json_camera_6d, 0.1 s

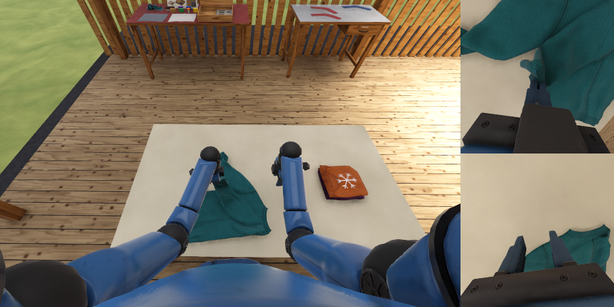R 228 121 869, 1 58 81, 7 81 -58, 44. L -72 138 895, 3 58 82, 6 81 -58, 3. Base. Head -3 54. Camera 910, 0 -58 -81
{"right": {"position": [0.228, 0.121, 0.869], "rotation": [0.998, -0.058, 0.033, 0.067, 0.813, -0.579], "gripper": 0.044}, "left": {"position": [-0.072, 0.138, 0.895], "rotation": [0.998, -0.066, 0.015, 0.063, 0.814, -0.577], "gripper": 0.003}, "base": [0.000, 0.000, 0.000], "head": [-0.051, 0.951]}

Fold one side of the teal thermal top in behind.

{"right": {"position": [0.228, 0.121, 0.869], "rotation": [0.998, -0.059, 0.033, 0.067, 0.813, -0.579], "gripper": 0.044}, "left": {"position": [-0.075, 0.141, 0.871], "rotation": [0.998, 0.017, -0.066, -0.052, 0.817, -0.574], "gripper": 0.000}, "base": [0.000, 0.000, 0.000], "head": [-0.050, 0.951]}
